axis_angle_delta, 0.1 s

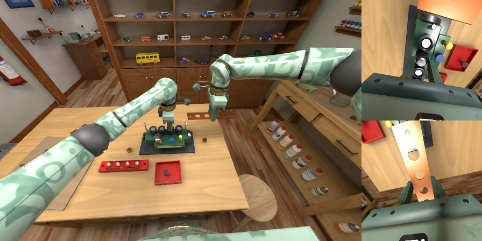R 527 -177 208, -1 0 -100, 100 -3 -1, 45. L 531 22 139, 0 0 -100, -100 3 0, 32. Base. Camera 129 -5 591, 69 -5 -72, -7 -100 0

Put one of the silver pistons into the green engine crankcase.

right position: 0.0 0.0 0.0; rotation: 0.11 -0.99 0.01 0.1; gripper: 3.5
left position: 0.1 0.0 0.7; rotation: -0.56 0.76 0.33 0.1
base: 0.0 0.0 0.0
